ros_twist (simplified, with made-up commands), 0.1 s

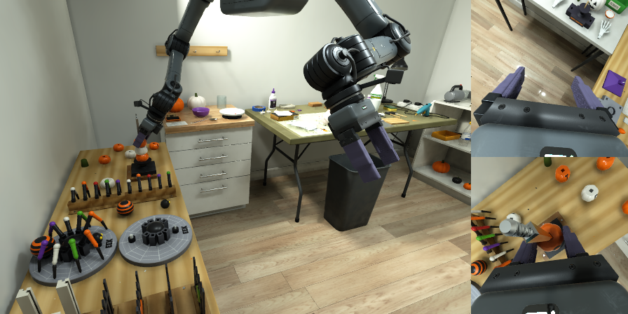R 410 -244 888, 42 -38 -83, -68 -73 -1, 52. L 237 631 1087, -9 64 -77, 99 14 0, 94. Base. Camera 715 817 1297, -55 -72 -42, -80 60 2

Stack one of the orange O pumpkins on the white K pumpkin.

right_twist: {linear: {x: 0.000, y: 0.000, z: 0.000}, angular: {x: 0.00, y: 0.00, z: 0.00}}
right_gripper: {position: 0.074}
left_twist: {linear: {x: 0.000, y: 0.000, z: 0.000}, angular: {x: 0.00, y: 0.00, z: 0.00}}
left_gripper: {position: 0.094}
cmd_vel: {linear: {x: 0.000, y: 0.000}, angular: {z: 0.00}}
